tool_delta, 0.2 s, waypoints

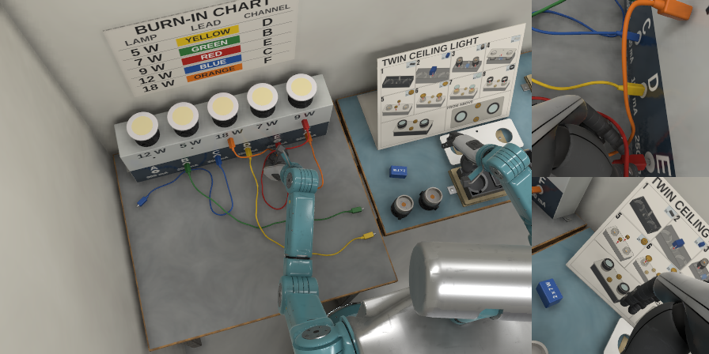R 488 1291 530, 2 100 -7, -27 8 96, 96, tips 15 -12 123, 21 106 124, 4 106 125. L 26 1394 615, 14 45 88, 67 -70 24, 0, tips 14 -37 123, 18 -59 125, 7 -45 63. Base. Camera 1445, -1 93 36, 100 1 0

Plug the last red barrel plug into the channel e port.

R500500500 L502502502499500500499t504476490i503524489m500500500 B500500500
